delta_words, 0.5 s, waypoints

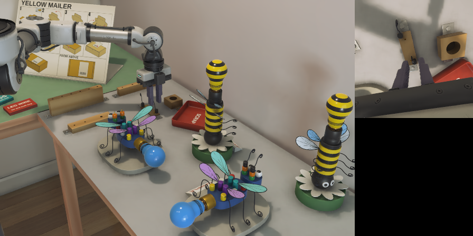R -76 682 1271, 0 100 -2, 81 1 59, 21. Base. Camera 1493, 0 51 86, 100 0 0

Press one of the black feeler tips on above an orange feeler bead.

R down 20 close 13 B500500500
